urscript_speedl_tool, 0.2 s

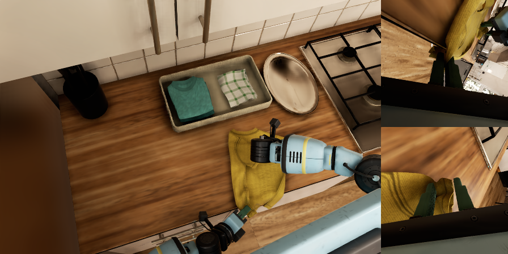R 379 998 395, 72 60 33, 67 -73 -15, 32. L 191 1022 165, 64 49 59, 35 -87 33, 5. Base. Camera 1944, 0 91 42, 100 -1 0

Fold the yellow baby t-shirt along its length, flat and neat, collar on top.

speedl(in_tool([0.003, -0.011, 0.014, 0.01, 0.01, 0.02]), a=5) # right
rq_move(199) # right
speedl(in_tool([0.000, 0.000, 0.000, 0.00, 0.00, 0.00]), a=5) # left
rq_move(250) # left
set_base([0.000, 0.000, 0.00])
